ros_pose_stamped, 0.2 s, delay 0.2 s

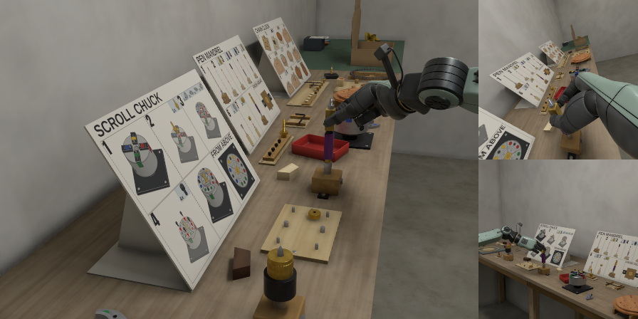R 559 -342 170, 76 -31 -57, -38 -92 0, 5, tips 20 39 148, 22 71 150, 8 54 76, -13 51 67. Base. Camera 768 598 468, -1 -92 -38, -100 2 -2
pose: {position: {x: 0.5589, y: -0.3425, z: 0.1700}, orientation: {x: 0.869, y: -0.173, z: 0.455, w: 0.090}}
gripper: {position: 0.0047}
thumb: {thumb_x: 0.0197, thumb_y: 0.0386, thumb_z: 0.1482}
index: {index_x: 0.0218, index_y: 0.0711, index_z: 0.1501}
middle: {middle_x: 0.0080, middle_y: 0.0537, middle_z: 0.0756}
ring: {ring_x: -0.0135, ring_y: 0.0511, ring_z: 0.0674}
base: {forward: 0.0000, left: 0.0000, turn_left: 0.000}

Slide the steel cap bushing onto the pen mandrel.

pose: {position: {x: 0.5590, y: -0.3421, z: 0.1700}, orientation: {x: 0.869, y: -0.173, z: 0.455, w: 0.090}}
gripper: {position: 0.0153}
thumb: {thumb_x: 0.0195, thumb_y: 0.0297, thumb_z: 0.1485}
index: {index_x: 0.0205, index_y: 0.0814, index_z: 0.1496}
middle: {middle_x: 0.0080, middle_y: 0.0527, middle_z: 0.0786}
ring: {ring_x: -0.0135, ring_y: 0.0493, ring_z: 0.0704}
base: {forward: -0.0001, left: 0.0000, turn_left: 0.000}
